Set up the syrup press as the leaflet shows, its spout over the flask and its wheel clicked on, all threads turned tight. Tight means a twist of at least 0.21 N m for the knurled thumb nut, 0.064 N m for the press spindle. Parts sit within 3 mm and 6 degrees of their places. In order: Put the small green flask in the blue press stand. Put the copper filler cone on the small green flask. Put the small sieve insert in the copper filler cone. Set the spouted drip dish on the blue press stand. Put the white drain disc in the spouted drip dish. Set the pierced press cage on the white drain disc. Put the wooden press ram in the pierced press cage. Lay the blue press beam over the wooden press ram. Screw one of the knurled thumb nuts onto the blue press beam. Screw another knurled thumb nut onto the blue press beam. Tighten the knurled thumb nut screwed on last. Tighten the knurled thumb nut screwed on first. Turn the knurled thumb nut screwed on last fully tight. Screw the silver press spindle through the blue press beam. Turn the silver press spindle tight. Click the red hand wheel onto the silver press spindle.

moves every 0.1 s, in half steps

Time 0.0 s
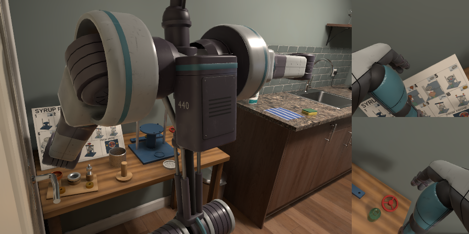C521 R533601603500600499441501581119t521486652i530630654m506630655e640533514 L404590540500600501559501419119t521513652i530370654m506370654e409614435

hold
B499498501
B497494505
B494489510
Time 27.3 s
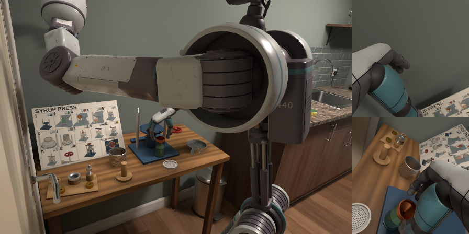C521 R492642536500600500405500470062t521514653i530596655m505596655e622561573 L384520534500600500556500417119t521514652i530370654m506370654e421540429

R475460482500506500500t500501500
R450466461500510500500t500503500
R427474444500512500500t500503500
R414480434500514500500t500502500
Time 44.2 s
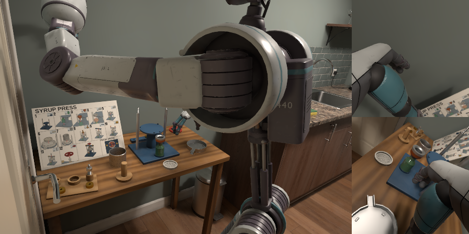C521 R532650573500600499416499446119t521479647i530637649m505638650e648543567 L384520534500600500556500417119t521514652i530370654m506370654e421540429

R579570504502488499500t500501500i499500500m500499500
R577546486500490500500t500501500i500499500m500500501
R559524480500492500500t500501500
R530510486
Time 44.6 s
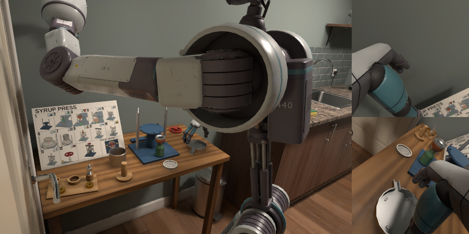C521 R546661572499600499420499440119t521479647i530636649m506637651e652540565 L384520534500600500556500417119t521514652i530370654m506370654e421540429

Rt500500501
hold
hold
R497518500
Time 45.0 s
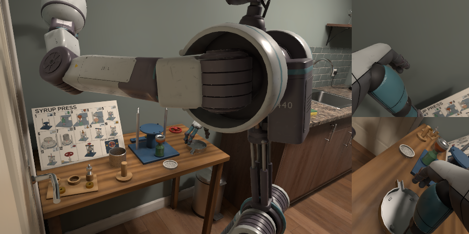C521 R548661571500600500421499439119t521479648i530636649m505638651e652540565 L384520534500600500556500417119t521514652i530370654m506370654e421540429

R493536498
R495544497
R497538500e484520506
R501522502
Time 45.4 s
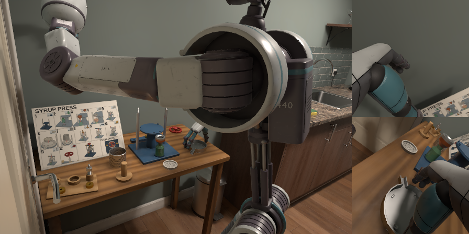C521 R547669571500600499421499439119t521479648i530636649m505638651e649545565 L384520534500600500556500417119t521514652i530370654m506370654e421540429

R498508501
hold
hold
Rt500502501m500497501
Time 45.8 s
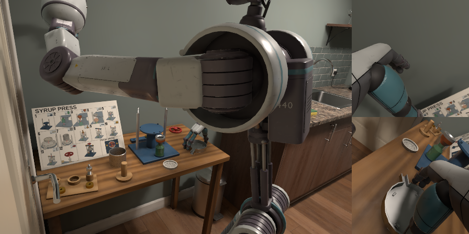C521 R547670571500600499421499439119t521479648i530636649m505638651e649545566 L384520534500600500556500417119t521514652i530370654m506370654e421540429

Rt500506503i500497502m500494503
Rm500494503
Rt500505502i500497502m500495502
Rt500504502i500496503m500495501
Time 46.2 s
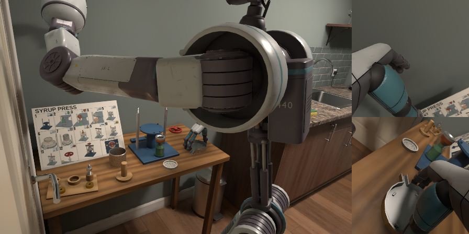C521 R547670571500600500421499439119t521484651i530634651m506632654e649545566 L384520534500600500556500417119t521514652i530370654m506370654e421540429

Rt500498499i500496502m500495500
Ri500495502m500495500
Rt501500500i500499500m500499500
Rt500510503i500496501m500498501
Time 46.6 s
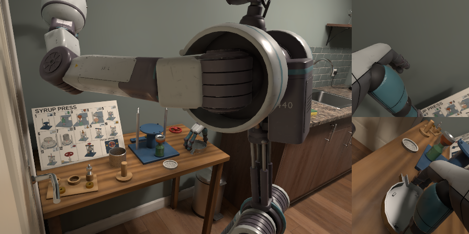C521 R547670571500600500421499439119t521483650i530629653m506626654e649545566 L384520534500600500556500417119t521514652i530370654m506370654e421540429

Rt500519505i500491503m500496501
Rt500523505i500488503m500493501
Ri499487503m500492500
R499498498t500524505i499483504m500488500
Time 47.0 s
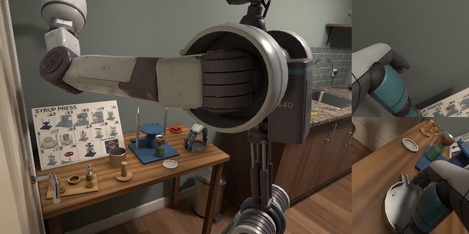C521 R547670571500600500421500439119t521487652i530628654m506627655e649545566 L384520534500600500556500417119t521514652i530370654m506370654e421540429

R493482495499496498500
R484460490498490501500t501525505
R465434477498480501500
R452418462500470500500
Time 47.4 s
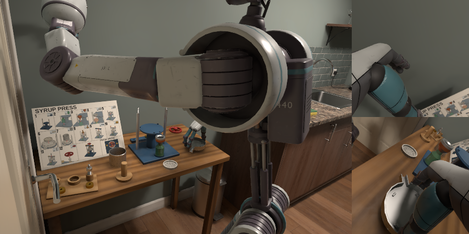C521 R544663569500600499425499434119t522486652i530628654m505625654e649544566 L384520535500600500556500417119t521514652i530370654m506370654e421540429

R439412449500466500500
R436416442500464500500
R433422439499464498500
R433426436499464498500
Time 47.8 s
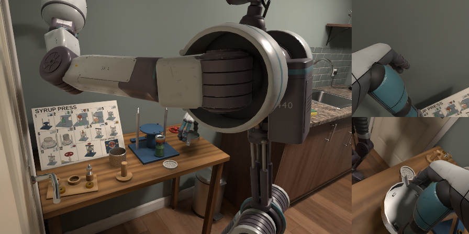C521 R533648559500600500442500419119t522486652i530628654m505625654e643546568 L384520534500600500556500417119t521514652i530370654m506370654e421540429

R431432433499464498500
R428436430500464500500e427536522
R422440432498464501500e414540522
R416446437499464498500e401544522
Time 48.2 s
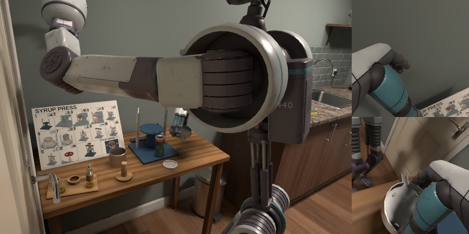C521 R517633544500600500468500405119t522486652i530628654m505625654e629554572 L384520534500600500556500417119t521514652i530370654m506370654e421540429

R406458450499464498500
R398468471499464498500
R396484509500464500500
R401500541500466500500
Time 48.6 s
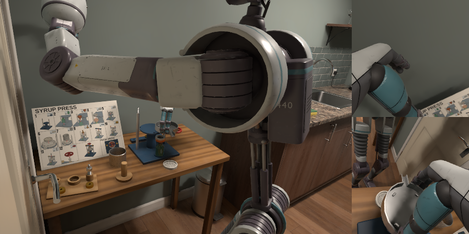C521 R500626537501600499490499400119t522486652i530628654m505625654e603564575 L384520534500600500556500417119t521514652i530370654m506370654e421540429

R414516569500478500500t499525505i499485504m501489501e392520499
R427524582500490500500e414510497
R443526579e436506496
R459522563
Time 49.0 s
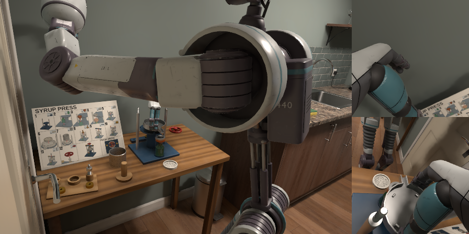C521 R481631553501600498504498400119t521485652i530628654m505625655e584568575 L384520534500600500556500417119t521514652i530370654m506370654e421540429

R480514538
hold
R501500502503500500500
hold
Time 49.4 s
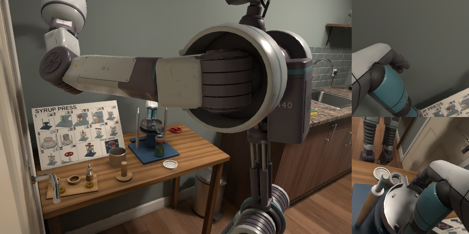C521 R478632558501600499504499400119t521485651i530628654m505625655e581568574 L384520534500600500556500417119t521514652i530370654m506370654e421540429

hold
R501502502502500499500
R501504502502500496500
R501504502501502494500
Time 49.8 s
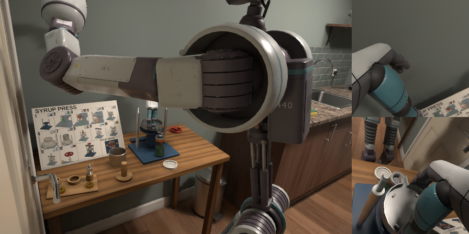C521 R479633558502600500504500400119t521485651i530628654m505625655e580568574 L384520534500600500556500417119t521514652i530370654m506370654e421540429

R501502502501502494500
R501504502
R500506500
R502508499
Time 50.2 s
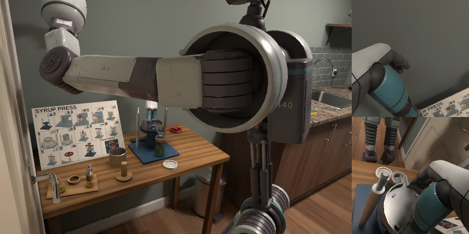C521 R479634558504600500504500400119t521485651i530628654m505625655e579569574 L384520534500600500556500417119t521514652i530370654m506370654e421540429

R500508500
R500508500t501526505m501491500
R500508500
hold
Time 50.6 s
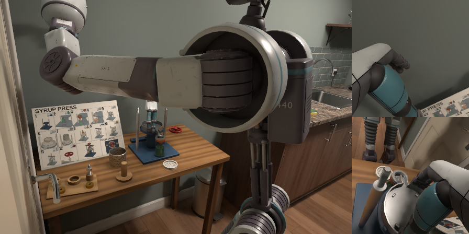C521 R479636558504600500503499400119t521485652i530628654m505625655e579570574 L384520534500600500556500417119t521514652i530370654m506370654e421540429

hold
R500498500 L500500500
hold
hold
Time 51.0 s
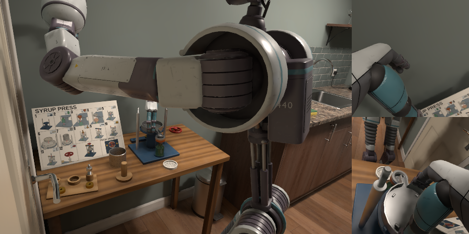C521 R479636558505600499504499400119t521485652i530628654m505625655e579570574 L384520534500600500556500417119t521514652i530370654m506370654e421540429

hold
hold
hold
R502502499t500514503i499492502m501495500
Rt500501500i500499500m500499500
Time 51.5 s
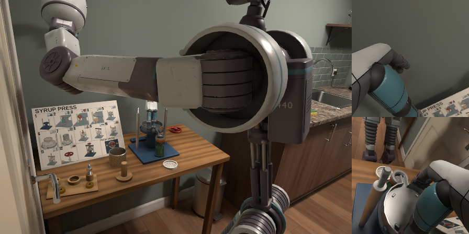C521 R479636558504600500503499400119t521485651i530628654m505625655e579570574 L384520534500600500556500417119t521514652i530370654m506370654e421540429

Rt500499500i500501500m500501500
R500498500
Rt500500499i500501500m500501501
Rt500500499i500501499m500501500
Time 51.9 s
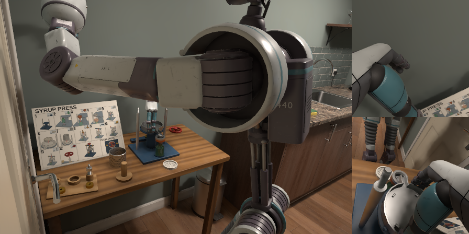C521 R479636558504600500503499400119t521483651i530630653m505627655e579570574 L384520534500600500556500417119t521514652i530370654m506370654e421540429

R500498500t500496497i500504498m500504500
R500494500t500496498
R500490503t500498499i500507496m500502500
R500482503t500501501i500508496
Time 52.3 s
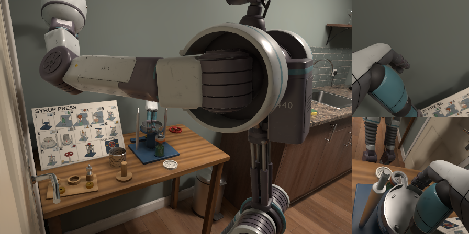C521 R479635558504600500504500400119t521480648i530630653m505630655e579569574 L384520534500600500556500417119t521514652i530370654m506370654e421540429

R500472500i500505497
R500466497i500503498m500504498
R500476500
R500490500m501503498
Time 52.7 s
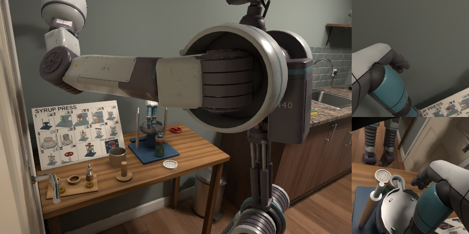C521 R479629558504600500503500400119t521482650i530629654m505633653e580567574 L384520534500600500556500417119t521514652i530370654m506370654e421540429

Ri500504498
hold
R499496498500502500500t500502501i500497501m500498501
R502480483500512500500t500505503i500494501m500495502
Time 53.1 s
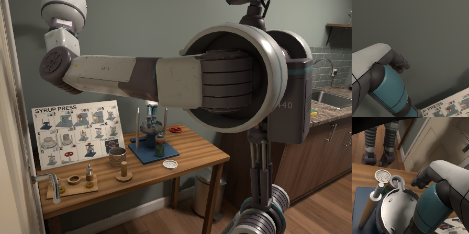C521 R479629558504600500503500400119t521482650i529628654m506634653e580567575 L384520534500600500556500417119t521514652i530370654m506370654e421540429

R505464465501526502500t500508503i500492500m500492501
R510462447501534502500t500510503i500493499m500490501
R519474435500536503500t500512501m500489500e559488505
R523492428497536503500t500512501i501495499m500489501
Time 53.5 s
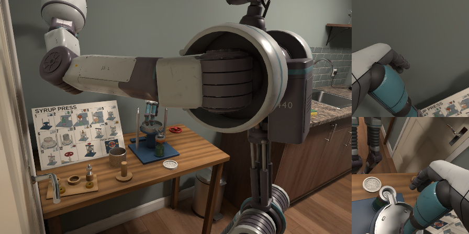C521 R481622548504600500482501402106t521492653i529616655m506622654e589565576 L384520534500600500556500417119t521514652i530370654m506370654e421540429

R528506430497538503500t500509500m500489500
R534522435498538501500i500495500m500495500
R538534442500538503500t500502498m500496500
R540544451498538504500
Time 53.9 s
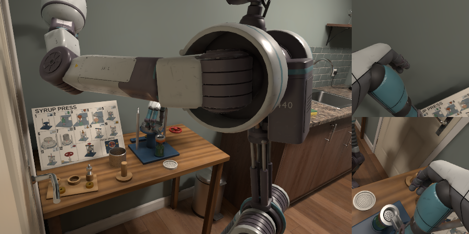C521 R487626535503600500457501410088t521502653i530611655m506612654e603565575 L384520534500600500556500417119t521514652i530370654m506370654e421540429

R541552455498538504500t500501500m500499500
R540556461500538503500t500506501i500496500m500498500
R539560465500536503500t500502500i501500500m500499500e560494491
R537564469500536503500t500504500i500498500m500499500
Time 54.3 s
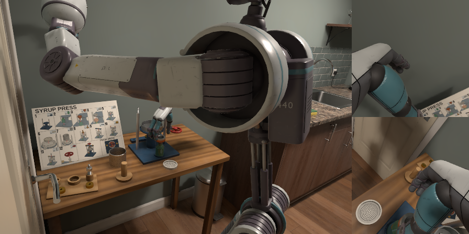C521 R495637527502600499434501424082t521507654i530608655m506610655e616565573 L384520534500600500556500417119t521514652i530370654m506370654e421540429

R535566471500538503500t500499500i500502500
R534566472500538503500t500499500
R534566472501538502500
R534568472501536502500
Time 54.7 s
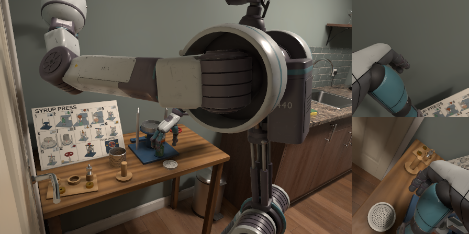C521 R501648522501600499419500442083t521506653i530610655m506610655e625567570 L384520534500600500556500417119t521514652i530370654m506370654e421540430

R531566472501536502500
R528564474500534503500
R523558478501532502500
R515538490501520502500
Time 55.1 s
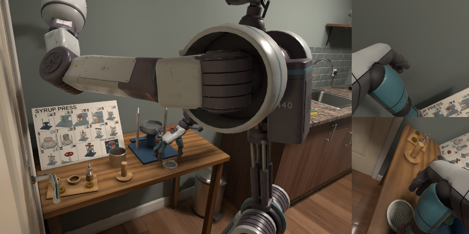C521 R507661516500600499407500464083t521506653i530610655m506610655e631572565 L384520534500600500556500417119t521514652i530370654m506370654e421540430

hold
hold
hold
R502502499
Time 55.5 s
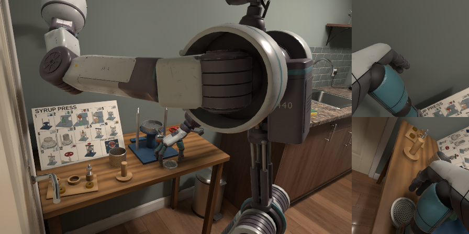C521 R508664515500600500405500470083t521506653i530610655m506610655e632574565 L384520534500600500556500417119t521514652i530370654m506370654e421540430

hold
R501508502
R499522506
R499532506500502500500
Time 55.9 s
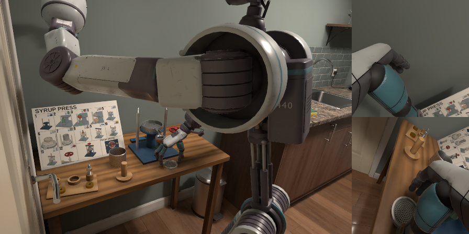C521 R508666516500600500405500470083t521506653i530610655m506610655e632574564 L384520534500600500556500417119t521514652i530370654m506370654e421540430

R500530503
R500520500
R500510500
hold
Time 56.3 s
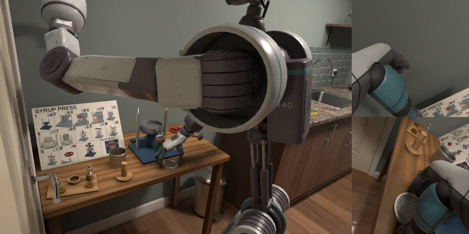C521 R508671516500600500404500471083t521506653i530610655m506610655e632577563 L384520534500600500556500417119t521514652i530370654m506370654e421540430

hold
hold
Rt500503500i500497500m500497500
Rt500504500i500495500m500495500
Rt500504500i500495500
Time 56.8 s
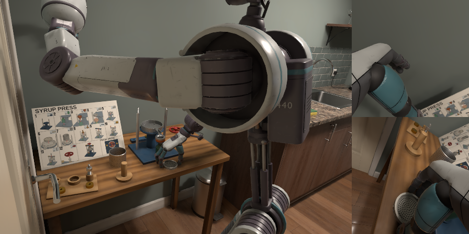C521 R508671516500600500404500471079t521507653i530607655m506607654e632577563 L384520534500600500556500417119t521514652i530370654m506370654e421540430

Rt500504500i500495500m500495500
Rt500504500i500495500m500495500
Rt500504500i500495500m500495500
Rt500499500i500501500m500495500
Rt500503500i500498500m500499500
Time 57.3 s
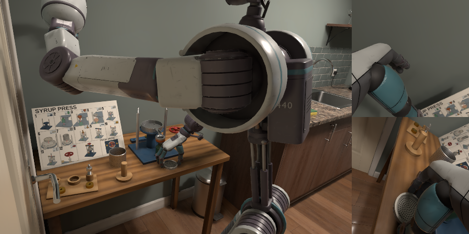C521 R508671516500600500404500471073t521509653i530602655m506601655e632577563 L384520534500600500556500417119t521514652i530370654m506370654e421540430

Rt500509500i500495500
Rt501515499i500492499m500498499
R498488501m500497499
R497462500t501514499i500491499m500494499
R490432498i500490500
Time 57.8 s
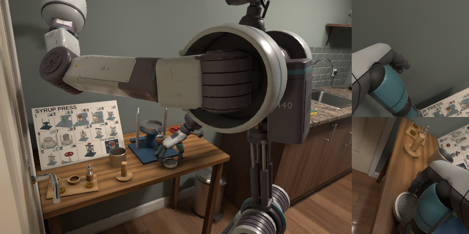C521 R508666516500600500404500471070t522511653i530602654m506602654e632575564 L384520534500600500556500417119t521514652i530370654m506370654e421540430

R481408495
R471396496e483468520
R465392498
R460396505
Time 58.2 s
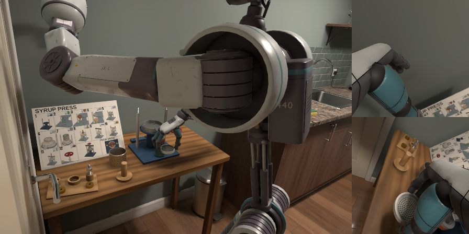C521 R502645515499600500404499471070t522511653i530602655m506601654e630569567 L384520534500600500556500417119t521514652i530370654m506370654e421540429

R459400513499500498500
R460404523499504498500
R465416529499512498500
R473432533500522500500
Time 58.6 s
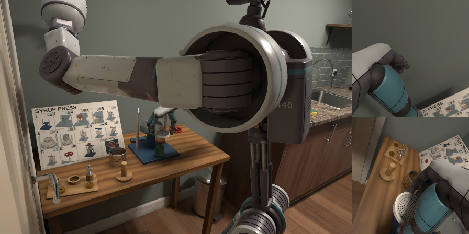C521 R494627520501600499403500476070t522511653i530602655m506601654e624565571 L384520534500600500556500417119t521514652i530370654m506370654e421540429

R477444538500532500500
R479450541500538500500
R480454545500540500500
R481460549501538502500
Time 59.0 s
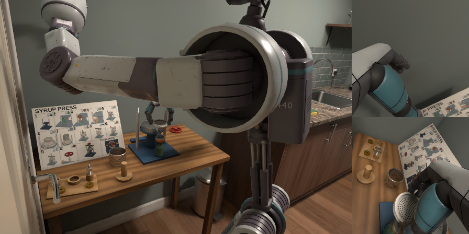C521 R490616529500600499400501502070t522511653i530602655m506601654e623564572 L384520534500600500556500417119t521514652i530370654m506370654e421540429

R481464552501538502500
R482470557500538500500e488494505
R483476561500538500500e485496504
R483484564500538500500e485500504
